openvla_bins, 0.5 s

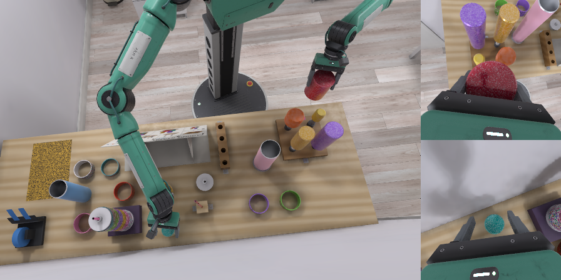R -174 369 1002, -2 76 64, -99 -8 7, 76. L 449 -225 1034, -6 73 68, -98 -17 9, 84. Base. Camera 1975, -4 -32 -95

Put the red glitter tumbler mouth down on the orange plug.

128 128 128 128 128 128 176 103 158 120 128 128 128 185 128 128 128
